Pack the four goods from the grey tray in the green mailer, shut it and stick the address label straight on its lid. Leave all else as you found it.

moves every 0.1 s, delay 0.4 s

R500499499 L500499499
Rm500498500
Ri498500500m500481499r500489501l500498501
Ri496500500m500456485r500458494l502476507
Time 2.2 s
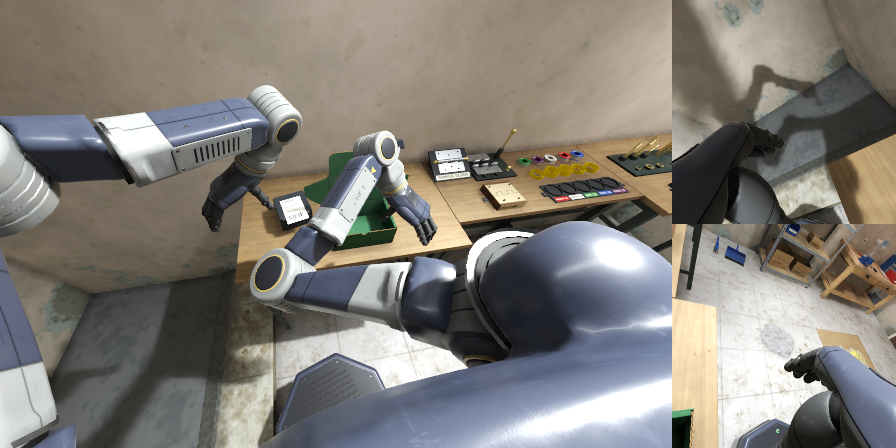C553 R548620339499600503590502456096t515488623i521606624m504606625r487607622l472604602e481591288 L450597332501600501595499531096t515512623i521394624m504394625r487393622l472396602e425530284

Ri495500500m502444462r502436467l506446496
Rm502457456r503447447l507438468
Ri498500500m502480467r502475452l504460454
Rm501495486l502487464
Rm500498493
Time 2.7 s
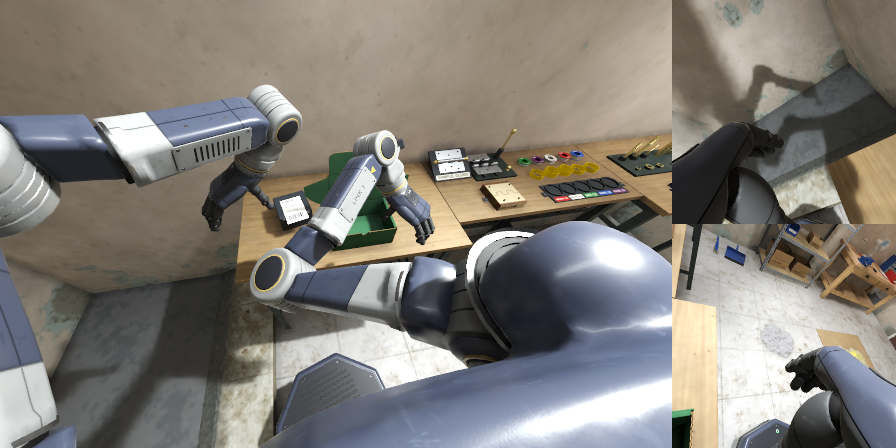C553 R548620339499600502590502456081t515488623i518606624m504563611r488565615l474579609e481591288 L450597332501600501595499531096t515512623i521394624m504394625r487393622l472396602e425530284

Rm500500495r500500498
Rl501500498
R501499500501500500500
R502498503503500500500r500500499l500500498
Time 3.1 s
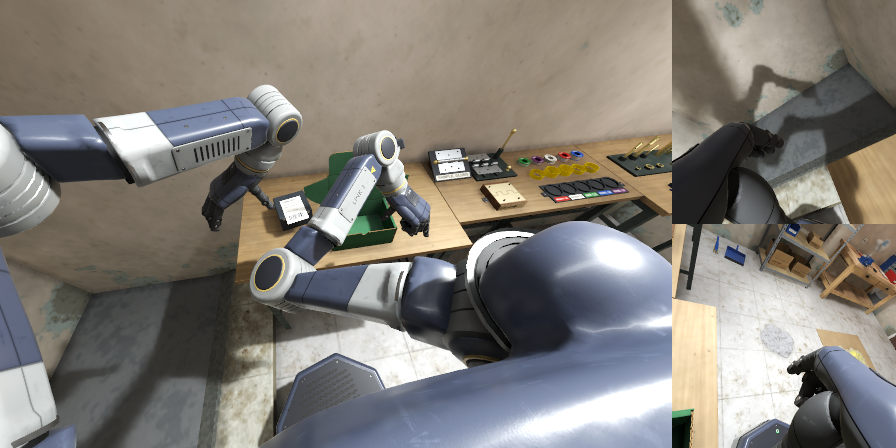C553 R548620339499600502590502456072t515488623i516605624m506543578r490540567l478539564e481591288 L450597332501600501595499531096t515512623i521394624m504394625r487393622l472396602e425530284

R502496506504500499500l500500498e504505503
R502494509505499499500e506508504
R503493512507498499500l500500498e507509504
R504491514509498499500e507509505
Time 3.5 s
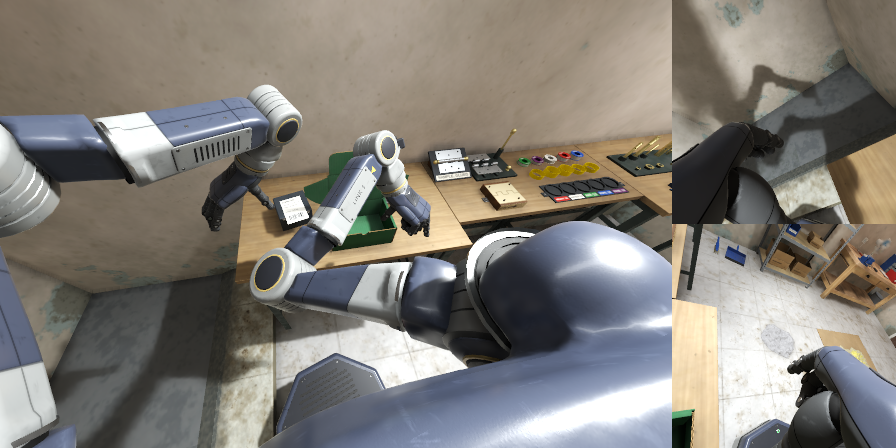C553 R548619340499600504590503456072t515488623i516605624m506543574r490540566l479539562e481591288 L450597332501600501595499531096t515512623i521394624m504394625r487393622l472396602e425530284

R504489516510498498500e509511506
R503488519511497498500e511512506
R501486521512496498500e512513506
R500484522513495498500e514515506
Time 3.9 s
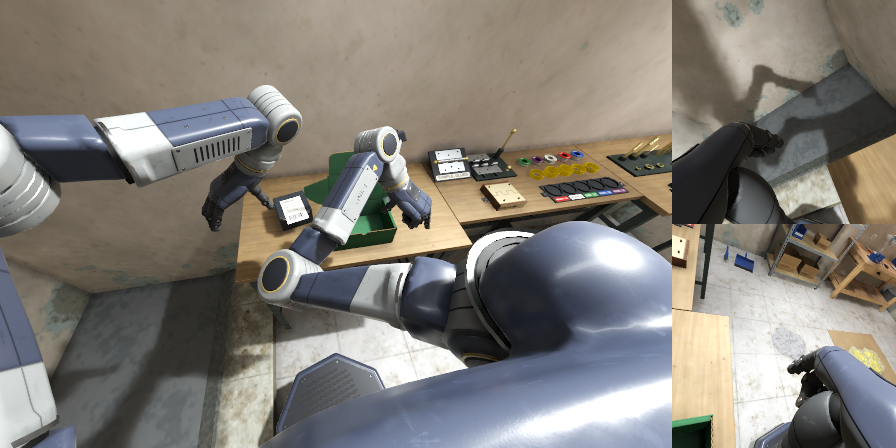C553 R549616346501599514591505458072t515488623i516605624m506543574r490540566l478539560e484595290 L450597332501600501595499531096t515512623i521394624m504394625r487393622l472396602e425530284

R499483522513494498500e516517506 L500500498
R496482523514493497500e517517505
R493482524514491497500e519518504
R489482523513489497500e521518504
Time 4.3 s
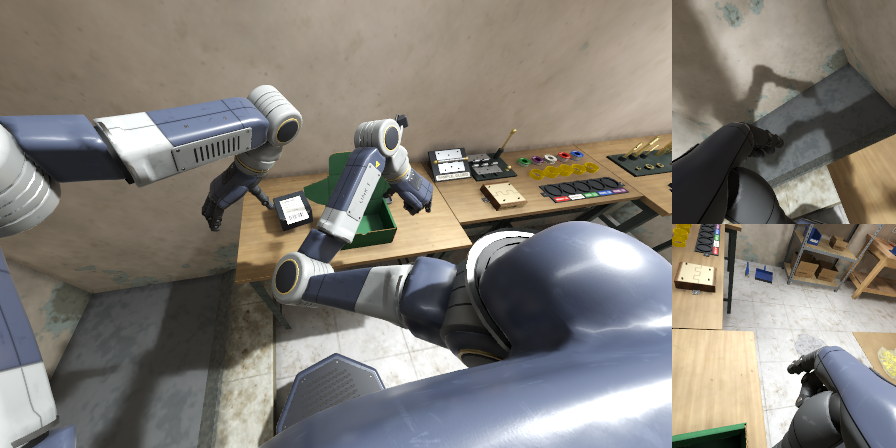C553 R550610356503595531593509465072t515488623i516605624m506543574r490540566l478539559e489601292 L450597332501600501595499531096t515512623i521394624m504394625r487393622l472396602e425530284

R484483522513488496500e522519503
R479485521512486496500e523519502
R474488519511484497500e525519501
R469492516509482497500e527518499
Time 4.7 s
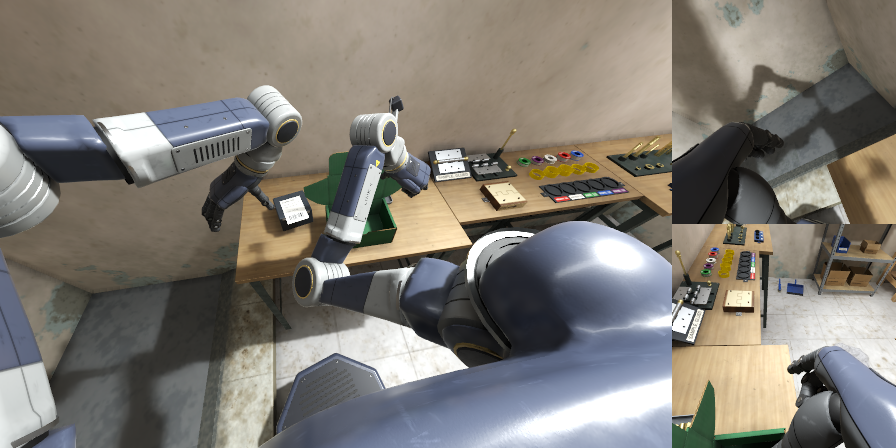C553 R547603368501587550597510480072t515488623i516605624m506543574r490540566l478539559e497609294 L450597332501600501595499531096t515512623i521394624m504394625r487393622l472396602e425530284

R464498512507481497500e528518498
R461504507505479498500e529517497
R459510503502478498500e530516496
R460515500500477499500e531514497
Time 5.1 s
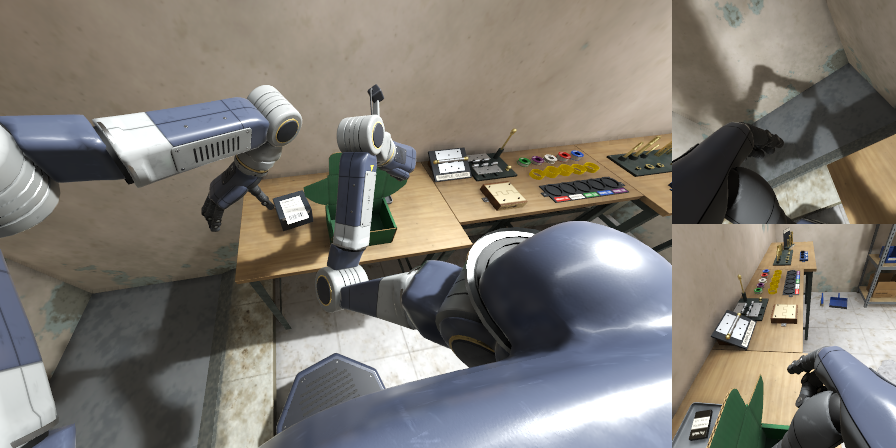C553 R535597377492578562600506504072t515488623i516605624m506543574r490540566l478539559e508617295 L450597332501600501595499531096t515512623i521394624m504394625r487393622l472396602e425530284

R466519497498477501500e533512499
R476518496496478502500e532509502
R487513497495480502500e530505505
R497508498495482502500e529502507
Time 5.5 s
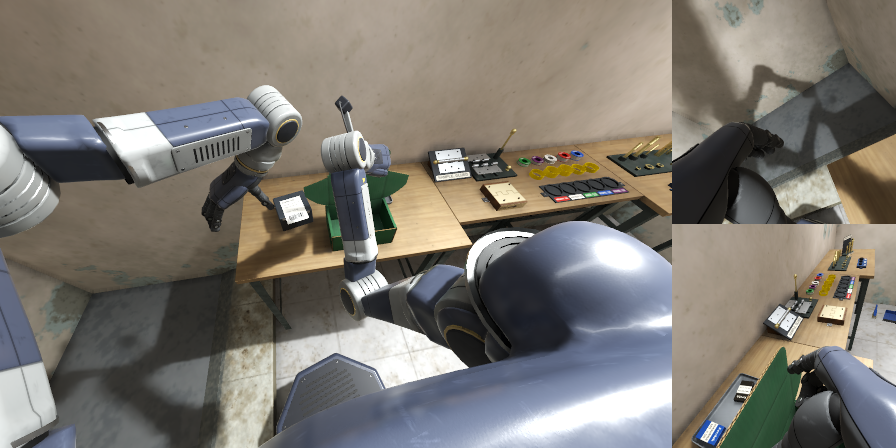C553 R517602379475576560593503536072t515488623i516605624m506543574r490540566l478539559e521624293 L450597332501600501595499531096t515512623i521394624m504394625r487393622l472396602e425530284

R503505498496483502500e528501506
R506504498497484502500e527500505
R507503497497484501500e527500504
R509503497498484500500e527499503
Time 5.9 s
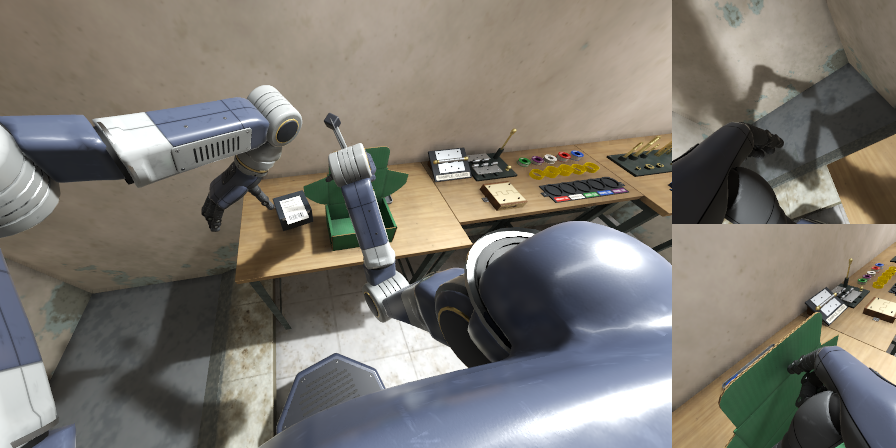C553 R509608378457579544578508562072t515488623i516605624m506543574r490540566l478539559e534627295 L450597332501600501595499531096t515512623i521394624m504394625r487393622l472396602e425530284

R512503497498485499500e527498502
R514503498499485499500e527497501
R516502498500485499500e527497499
R518502496500485499500e526497497
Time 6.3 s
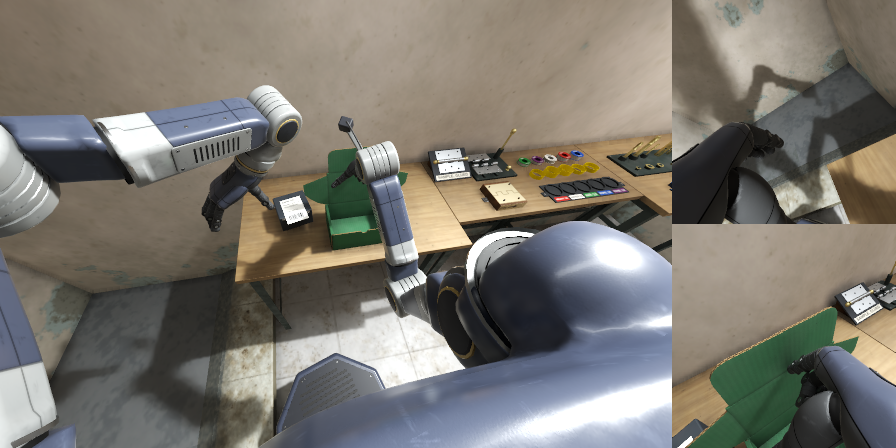C553 R512611377447580528561513578072t515488623i516605624m506543574r490540566l478539559e546627296 L450597332501600501595499531096t515512623i521394624m504394625r487393622l472396602e425530284

R519502495500486498500e526496495
R519502494501487499500e526496493
R519502493501488500500e525497491
R519502492501489500500e523497489
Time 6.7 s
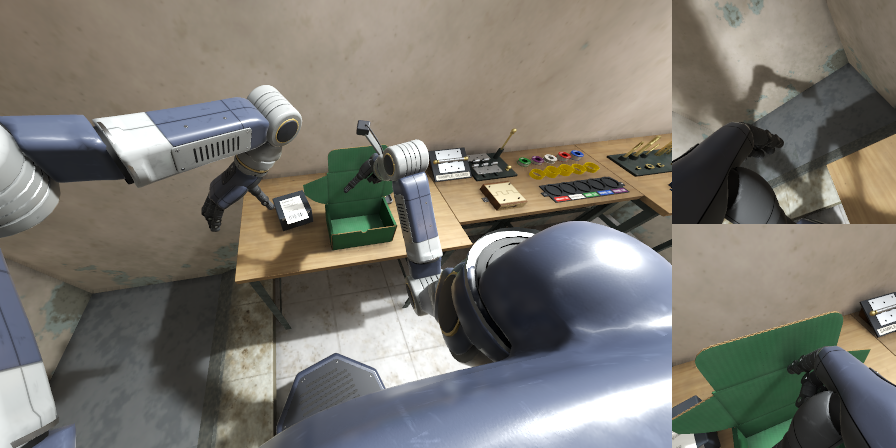C553 R519612375443581515541513590072t515488623i516605624m506543574r490540566l478539559e558626295 L450597332501600501595499531096t515512623i521394624m504394625r487393622l472396602e425530284

R519502491502490500500e522497488
R519502489502490501500e520497486
R518501488502491502500e518497486
R517500488502492502500e517496486
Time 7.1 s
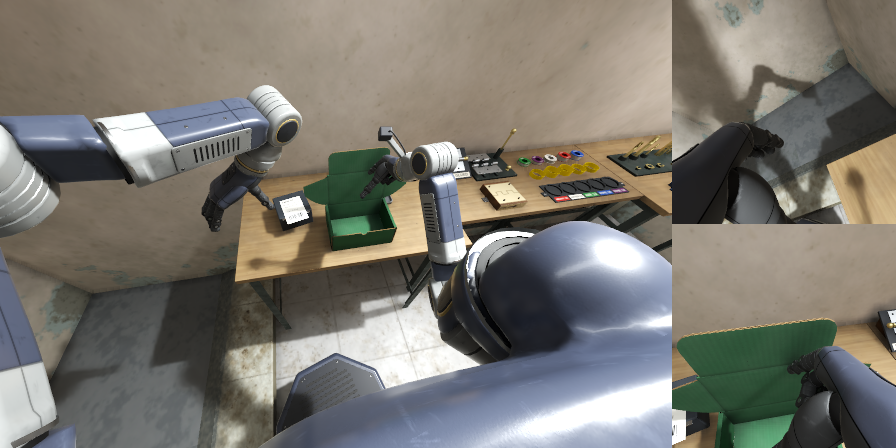C553 R526613373442582506526511596072t515488623i516605624m506543574r490540566l478539559e566624292 L450597332501600501595499531096t515512623i521394624m504394625r487393622l472396602e425530284

R515500489502493502500e515496486
R514500489502494502500e514496485
R514500488502495502500e512497485
R513499489502496503500e510498486
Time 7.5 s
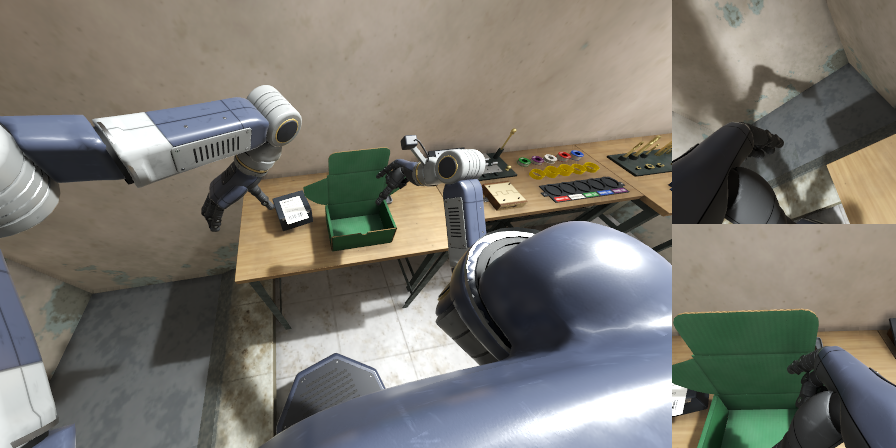C553 R535614368440580499510508599072t515488623i516605624m506543574r490540566l478539559e577623284 L449597332501600501595499531096t515512623i521394624m504394625r487393622l472396602e425530284

R511499489502496503500e509498487
R510499490502496502500e508498488
R509498491502497502500e507497489
R508498492502498502500e505498490
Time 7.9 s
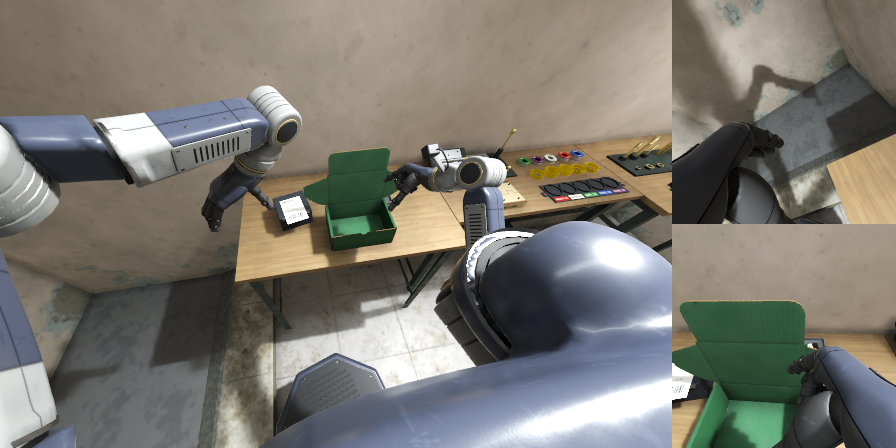C553 R541614364437578497502505600072t515488623i516605624m506543574r490540566l478539559e582622277 L449597332501600501595499531096t515512623i521394624m504394625r487393622l472396602e425530284

R507499493502498502500e504499492
R505499494e503499493
R503498495501499501500e503498495
R502498496501499501500e502499496
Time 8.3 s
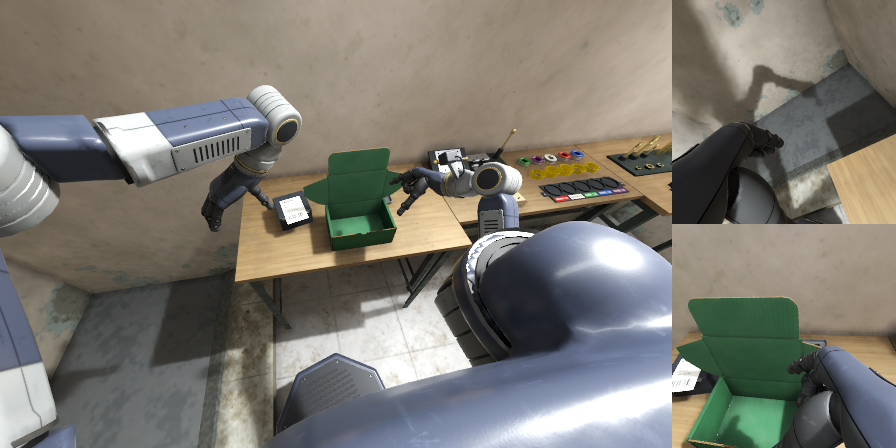C553 R545614360435576497498502600072t515488623i516605624m506543574r490540566l478539559e585621272 L449597332501600501595499531096t515512623i521394624m504394625r487393622l472396602e425530284

R501499497e501500498
Re501500500
hold
hold
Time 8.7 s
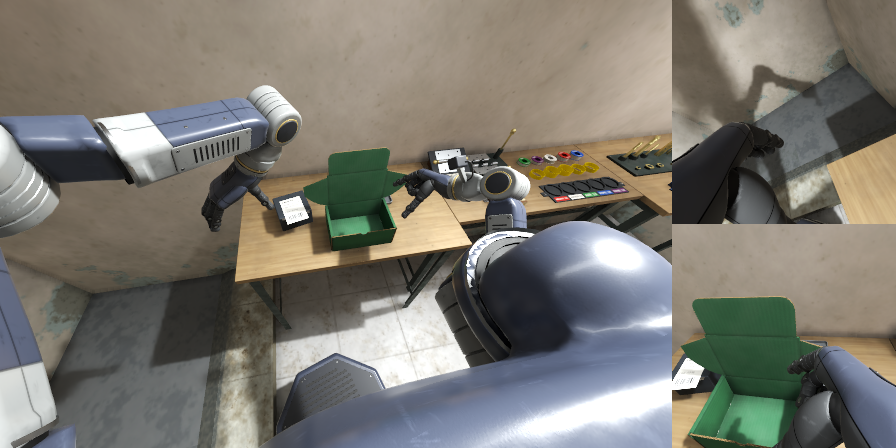C553 R547614358433574497496500600072t515488623i516605624m506543574r490540566l478539559e586621270 L449597332501600501595499531096t515512623i521394624m504394625r487393622l472396602e425530284

hold
hold
R500499498
R499498497
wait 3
L500500499
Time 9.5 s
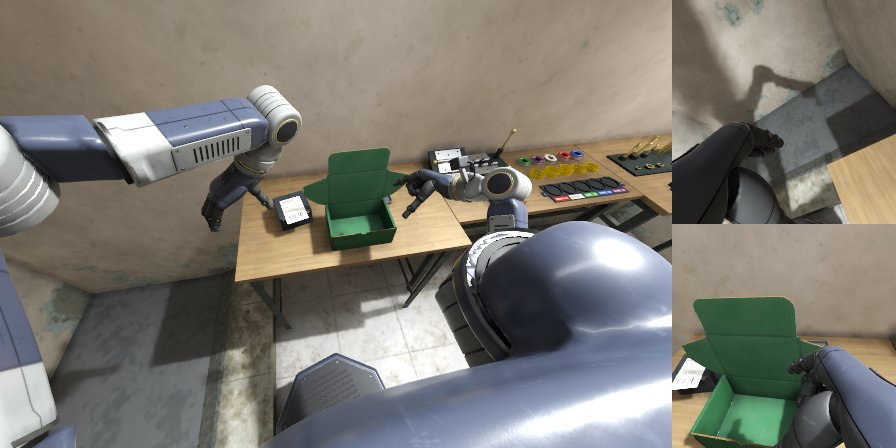C553 R547614358433574497496500600072t515488623i516605624m506543574r490540566l478539559e586621269 L449597332501600501595499531096t515512623i521394624m504394625r487393622l472396602e425530284

L501503499499501498500
L503508499498504493500
L506514500497507488500
L509519501496510483500
L512522501495513479500
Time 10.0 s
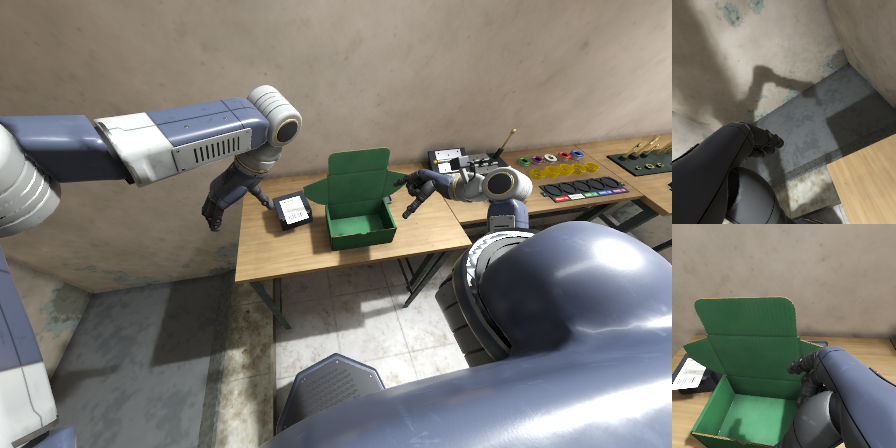C553 R547613358433574497496500600072t515488623i516605624m506543574r490540566l478539559e586621269 L450598332502600501595498530096t515512623i521394624m504394625r487393622l472396602e424530284

L516522503497515474500
L520519505500517470500
L521513508504518467500e472524490
L512506510507518468500e469527485
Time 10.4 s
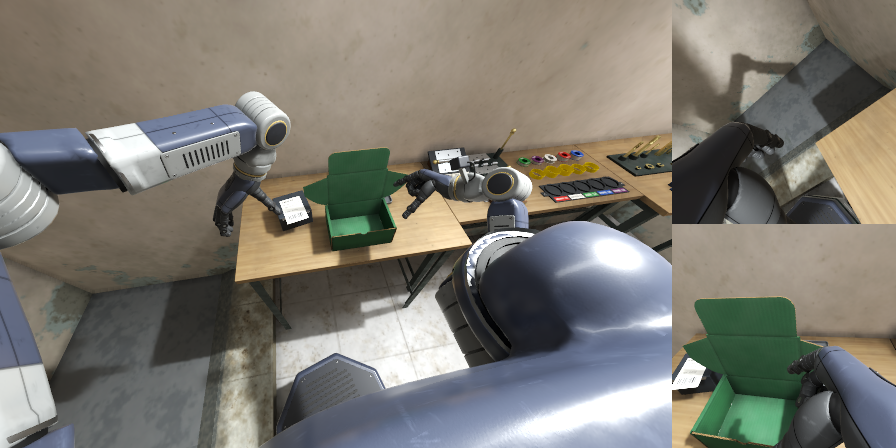C553 R547613358433574497496500600072t515488623i516605624m506543574r490540566l478539559e586621269 L455606333525596492596476517096t515512623i521394624m504394625r487393622l472396602e418536284

L493500510510518474500e467530481
L477497510514518480500e466533476
L467495510517517483500e467532472
L461494509520515485500e470532468
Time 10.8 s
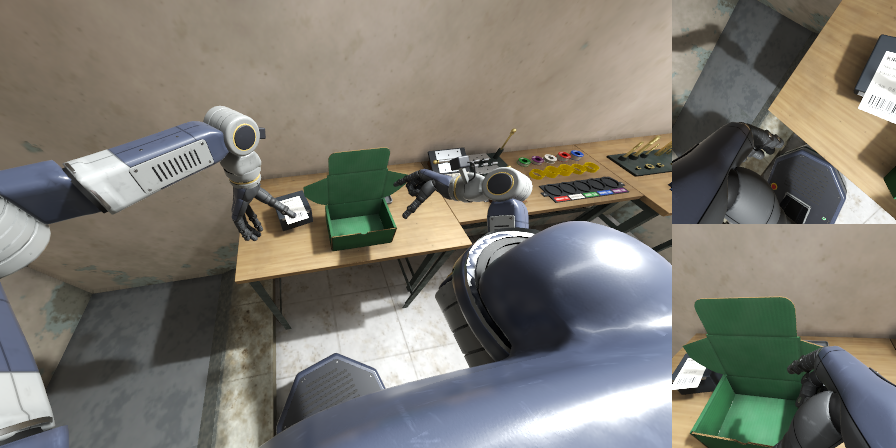C553 R547613358433574497496500600072t515488623i516605624m506543574r490540566l478539559e586621269 L464611336563576483576435491096t515512623i521394624m504394625r487393622l472396602e405547279

L456491509524513488500e473534465
L451489508526512491500e478534464
L447489505527509494500e482533462
R500500499 L443489502528506498500e486532461
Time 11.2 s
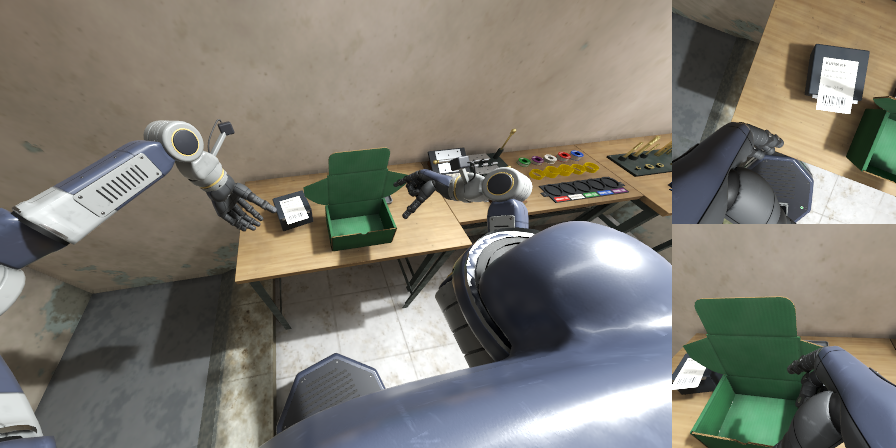C553 R547613358433574497496500600072t515488623i516605624m506543574r490540566l478539559e586621269 L452609341578561482549424457096t515512623i521394624m504394625r487393622l472396602e391561267

L441489498527504502500e490529463
L441490495525502505500e494526465
L443491492523500506500e497524468
L448492490521498507500e500522471
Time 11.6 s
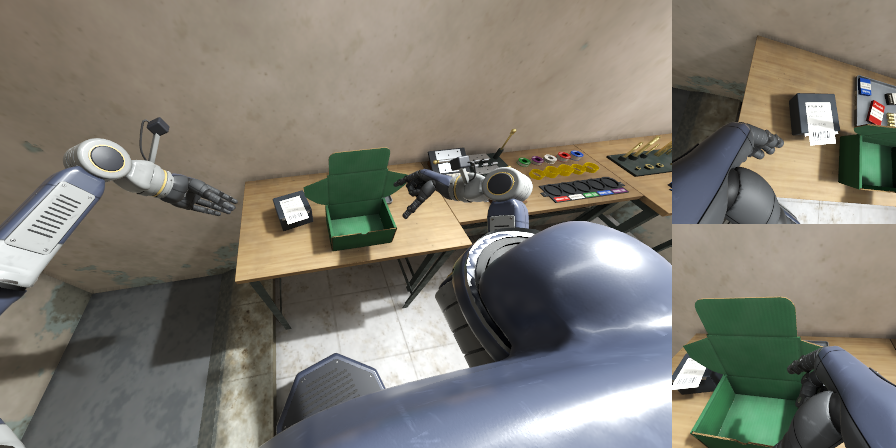C553 R547614358433574497496500600072t515488623i516605624m506543574r490540566l478539559e586621269 L429604345581558495535445424096t515512623i521394624m504394625r487393622l472396602e383576250

L453493489518497508500e502519476
L460494488514497508500
L468496489511497507500
L477497491507498505500
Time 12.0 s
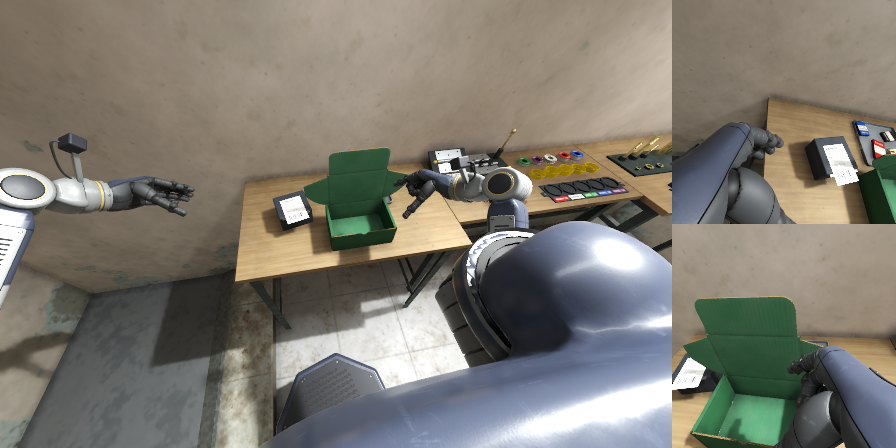C553 R547613358433574497496500600072t515488623i516605624m506543574r490540566l478539559e586621270 L404600343576563516538478410096t515512623i521394624m504394625r487393622l472396602e381586236

L486499494504499503500
L495499498
hold
L501499499
